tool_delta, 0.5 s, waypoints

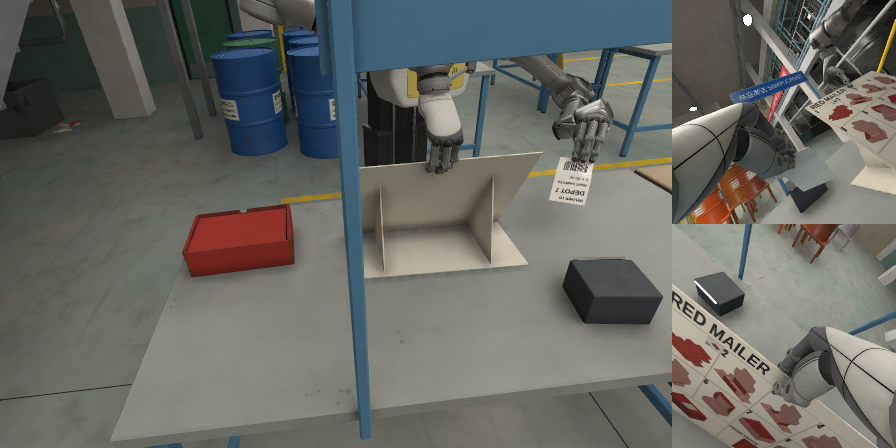R 195 355 761, -3 97 26, 11 26 -96, 0, tips 17 41 133, 24 55 134, 7 55 134, -11 54 132. L 561 418 888, -41 59 -69, 30 81 51, 0, tips 17 -42 134, 25 -52 135, 6 -55 136, -11 -50 131. Base. Camera 1409, -4 54 84, 100 8 0

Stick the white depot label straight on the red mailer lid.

R500500499500500500500t494518493i497487493m499495498r499498499 L536566408504526519500t500486495i499505498m500504498r500500500 B500500500
